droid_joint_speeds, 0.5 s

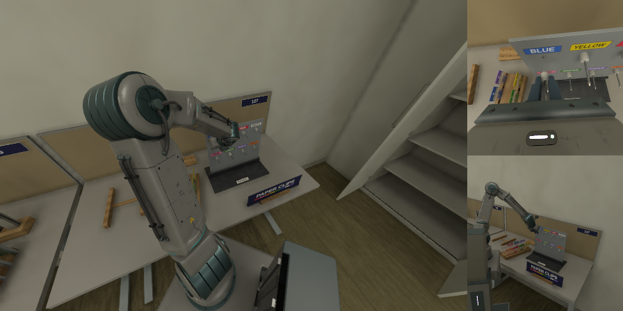R joints 22 21 -65 126 83 41 -102, 239 -469 293, 47 -45 -76, -70 -71 -1, 14. Torso joints 610. Base. Head -69 43. Camera -48 72 787, 26 -69 -68, -94 -35 0

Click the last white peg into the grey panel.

[0.02, 0.04, 0.02, -0.04, 0.02, 0.01, 0.03, 0.93, 0.000, 0.000, 0.000, 0.000, 0.00, 0.00]
